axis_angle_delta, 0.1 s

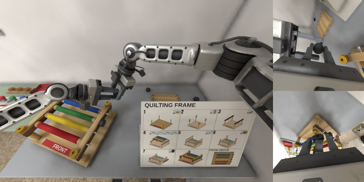R 435 99 199, -13 43 -89, -80 -58 -16, 48. L 432 101 197, 36 -82 -45, -13 43 -89, 33. Base. Head 0 45. Camera 121 0 528, 71 0 -71, 0 -100 0

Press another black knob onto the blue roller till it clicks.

right position: 0.0 0.0 0.1; rotation: 0.00 0.00 -1.00 0.5; gripper: 0.8
left position: 0.0 0.0 0.0; gripper: 0.1
base: 0.0 0.0 0.0
